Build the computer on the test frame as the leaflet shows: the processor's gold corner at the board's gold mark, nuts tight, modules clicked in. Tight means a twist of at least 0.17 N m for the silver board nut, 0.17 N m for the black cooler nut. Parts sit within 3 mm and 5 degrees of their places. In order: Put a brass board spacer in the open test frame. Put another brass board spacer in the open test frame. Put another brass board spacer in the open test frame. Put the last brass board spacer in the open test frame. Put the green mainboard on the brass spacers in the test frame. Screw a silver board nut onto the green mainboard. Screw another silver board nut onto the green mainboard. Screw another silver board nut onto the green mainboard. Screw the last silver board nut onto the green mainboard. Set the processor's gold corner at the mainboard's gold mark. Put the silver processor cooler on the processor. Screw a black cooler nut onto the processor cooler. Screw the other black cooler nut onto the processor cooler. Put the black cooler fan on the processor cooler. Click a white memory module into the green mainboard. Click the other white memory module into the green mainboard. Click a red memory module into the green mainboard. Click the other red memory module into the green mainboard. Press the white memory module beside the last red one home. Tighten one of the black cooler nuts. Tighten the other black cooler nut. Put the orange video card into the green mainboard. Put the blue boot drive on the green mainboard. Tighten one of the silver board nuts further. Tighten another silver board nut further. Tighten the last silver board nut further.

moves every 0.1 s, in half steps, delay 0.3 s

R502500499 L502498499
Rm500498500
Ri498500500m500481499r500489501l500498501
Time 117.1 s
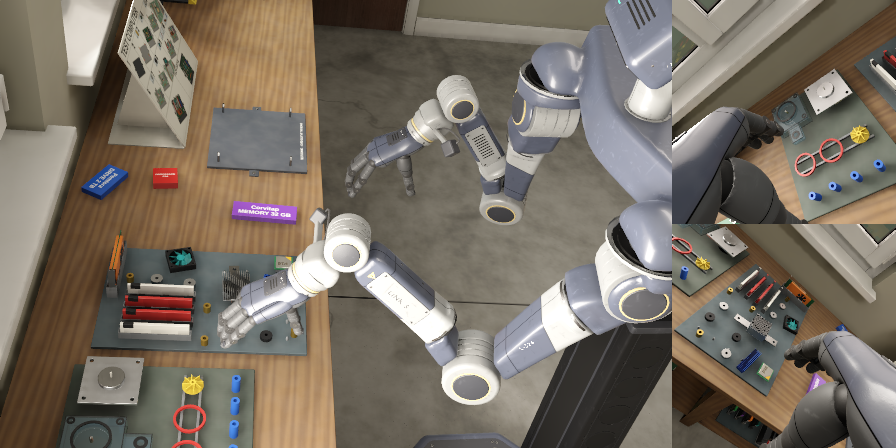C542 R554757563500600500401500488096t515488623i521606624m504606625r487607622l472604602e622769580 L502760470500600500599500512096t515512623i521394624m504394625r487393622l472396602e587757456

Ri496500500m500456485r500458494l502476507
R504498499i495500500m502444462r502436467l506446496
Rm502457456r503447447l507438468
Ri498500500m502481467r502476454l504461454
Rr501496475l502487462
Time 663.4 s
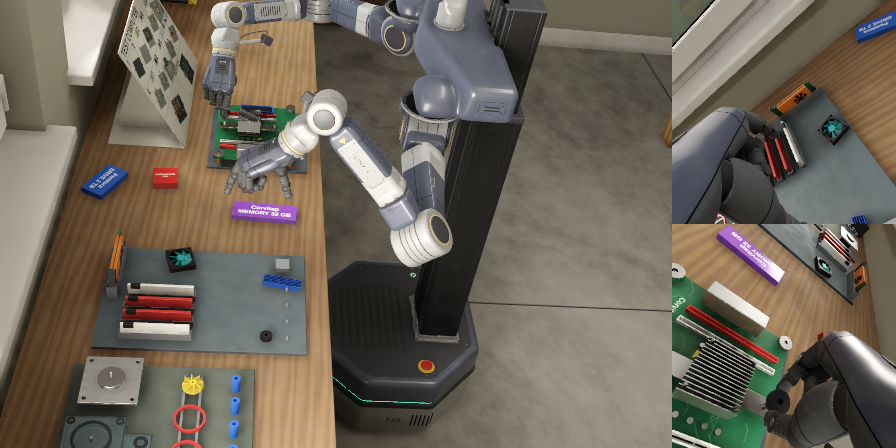C542 R466806689499600501496501400009t515529625i515562624m506545563r490543556l478542551e521764766 L494764562499600499600501504072t515513623i515394623m506457574r490460566l479461559e574764538

R503510501501500502500
R501510502t501511497i501488496
R501510502500500500500
R501510502e500498500
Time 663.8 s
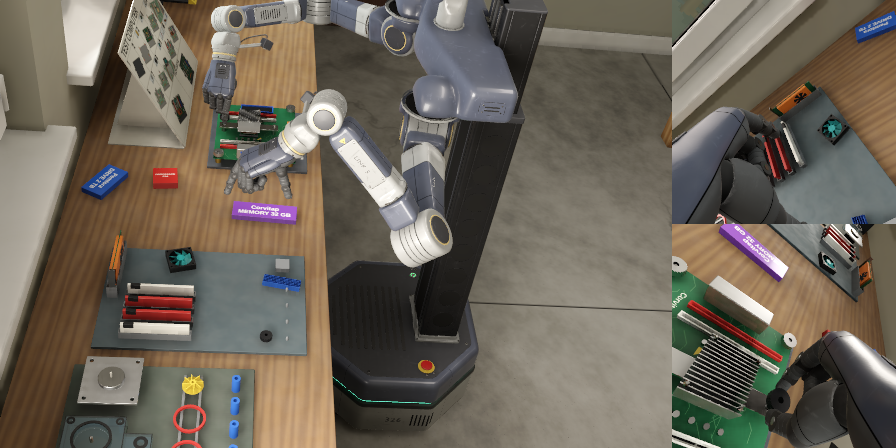C542 R466809688498600502496502400008t514531625i516563626m506545563r490543556l478542551e521765766 L494764562499600499600501504072t515513623i515394623m506457574r490460566l479461559e574764538

R503508501
R503502501
hold
hold
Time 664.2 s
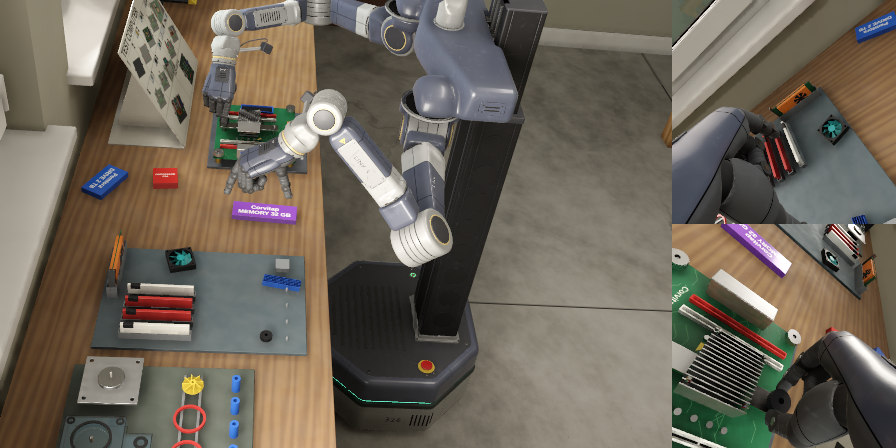C542 R466811689498600502496502400009t514530625i515563625m506545563r490543556l478542551e521765766 L494764562500600499600501504072t515513623i515394623m506457574r490460566l479461559e574764538

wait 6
Ri502490497
R500500500498500497500t501506499i501495499
R499500498495500496500t500499500i500501500
Rt500498500i500502500
R504502502t500498500i500503500
R524502515t500498500i500503500
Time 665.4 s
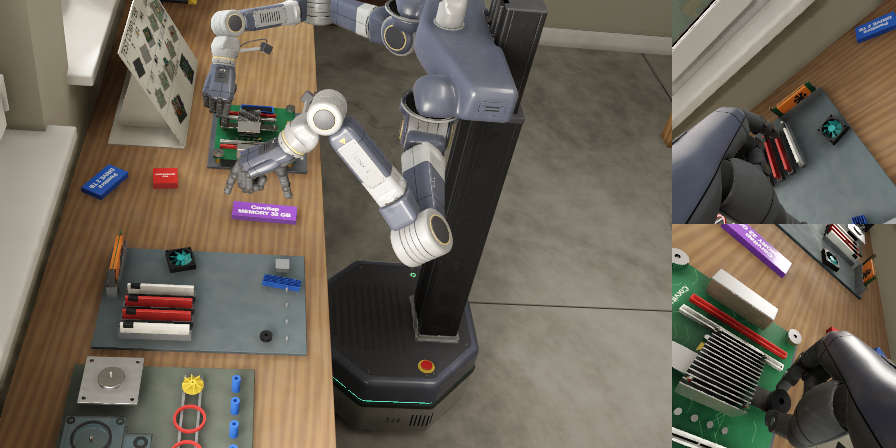C542 R466811688500600501496501400009t515529625i516563625m506545563r490543556l478542551e521766765 L494764562499600499600501504072t515513623i515394623m506457574r490460566l479461559e574764538

R535500527
R486498526t500498500m500500501r500500501
R432500510t500499499m500499505r500500503l500498504e464490464
R433500475
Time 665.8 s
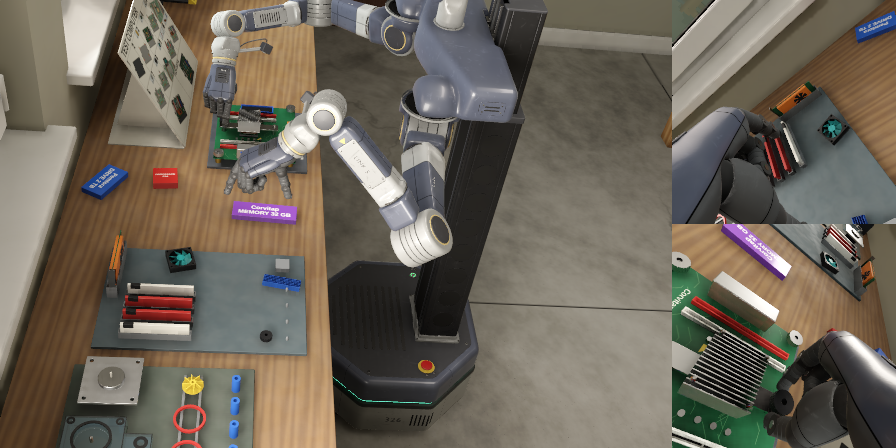C542 R469812690500600500496500400014t515526625i516566625m506545563r490543556l478542551e524767769 L494764562500600499600500504072t515513623i515394623m506457574r490460566l479461559e574764538

R477502451i499492499m500499504r500500503
R540498456t500501500i499498500m500500504r500500503l501500503
R584496485i499500500m500500505r500497504l501500504e533504538
R571498527m500500505r500498504l501499503e541500547
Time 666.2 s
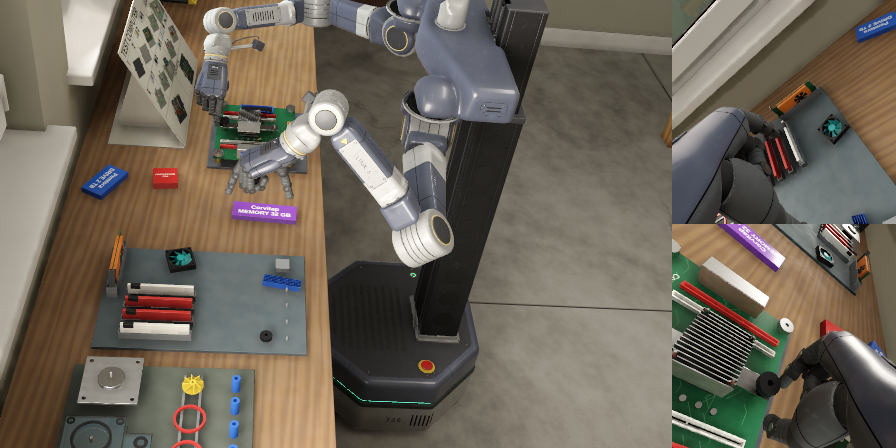C542 R460812688501600500496500400015t515525624i516567625m506544567r490542559l478540554e517766761 L494765562500600499600500504072t515513623i515394623m506457574r490460566l479461559e574764538

R531496549t514510501m500500502r500498503l500500502
R461498546t505505500m500500502r500500502l500500501
R417502517t501501500r500500502
R431502476e455490451
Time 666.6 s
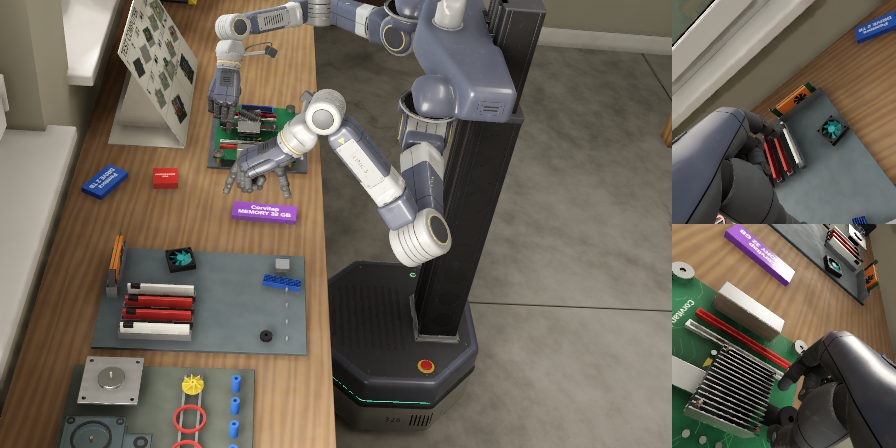C542 R472812689499600500496500400016t513524625i515567625m506543572r490540563l479539558e525767769 L494764562499600499600501504072t515513623i515394623m506457574r490460566l479461559e574764538

R479502451i500493499e468490463
R543498457i500498500m500500501r500500501l501500501e501500502
R585496487e533508538
R571498527i500501500e539504544
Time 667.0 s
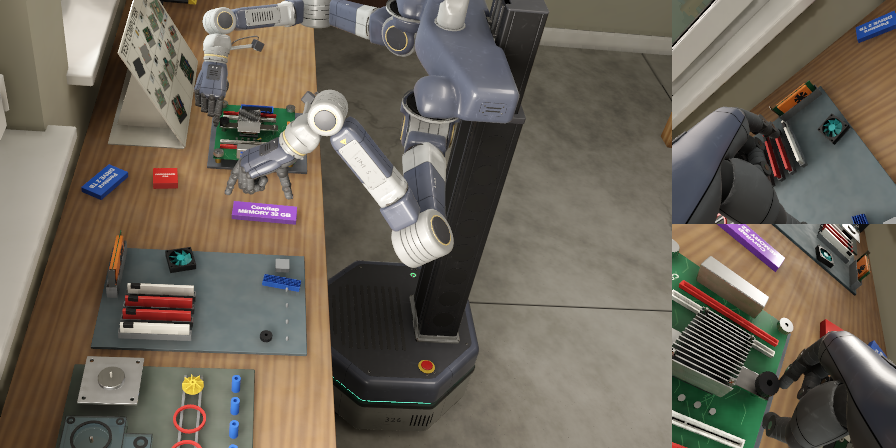C542 R460812688501600500496500400014t515526625i515568625m507543573r490540565l478539559e517766761 L494765562500600499600500504072t515513623i515394623m506457574r490460566l479461559e574763538

R531498549t514510500
R461498546
R419500516t501501500
R431502476t499500500i499498500e456490452
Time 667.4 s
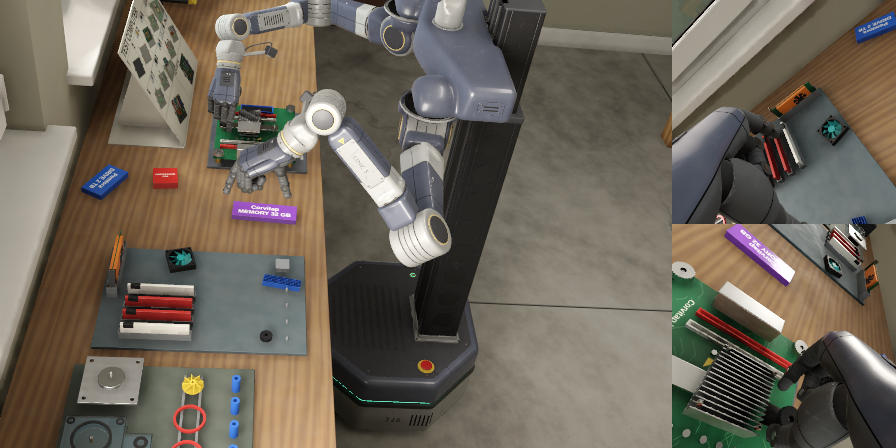C542 R472812689500600500496500400016t514524625i515567625m507543574r490540566l479539560e525767769 L494764562499600499600501504072t515513623i515394623m506457574r490460566l479461559e574764538

R478502450i500493499e468490463
R543498457i500498500e501498502
R585496487e533506538
R571498527e544510548
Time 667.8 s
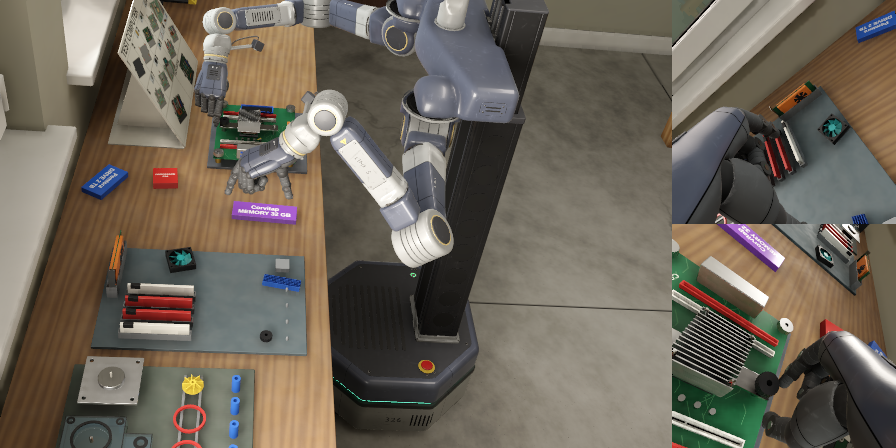C542 R460812688501600500496500400014t516527624i515569626m507543574r490540566l479539560e517766761 L494765562500600499600500504072t515513623i515394623m506457574r490460566l479461559e574764538

R533498550t515509501e531506532
R462498544t505505500e499500498
R419500516t501501500e461494459
R431502476e455492451
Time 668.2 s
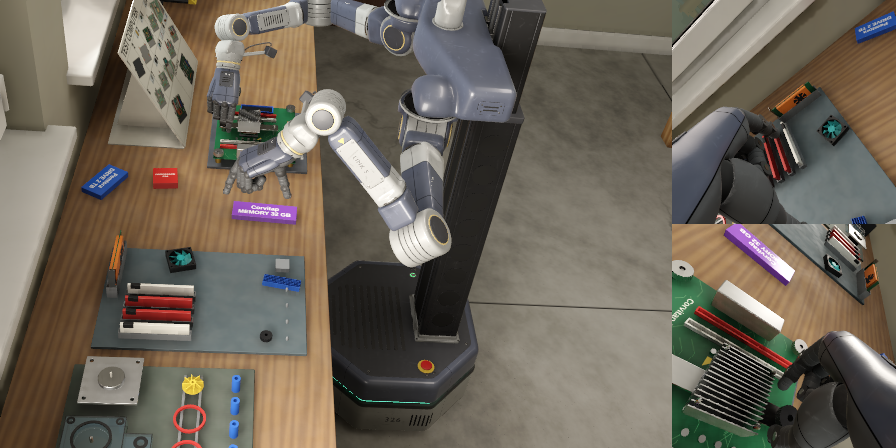C542 R471812689499600500496500400016t513524625i515568626m507543574r490540566l479539560e525767769 L494764562499600499600501504072t515513623i515394623m506457574r490460566l479461559e574764538

R479502451t499499500i500493499e468494463
R543498457i500498500e501500502
R585496487e532506537
R571498527e542510544
